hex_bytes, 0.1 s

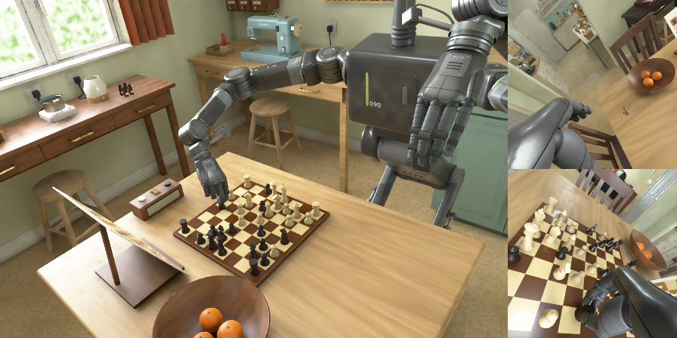R -185 691 957, 0 100 0, 47 0 -88, 8, tips 15 33 125, 24 55 126, 6 57 126, -10 41 66, -22 39 59. L 253 316 542, 0 100 0, 67 0 75, 96, tips 15 12 123, 21 -106 124, 4 -106 125, -13 -107 122, -28 -104 102. Base. Camera 1496, -6 53 85, 99 12 0

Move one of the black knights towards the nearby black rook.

7FF8007D1800800800FFF8068237EF7F87F77F48018127F6800800800800800800800800800800800800000800800800800800800800800800800800800800800800800800800
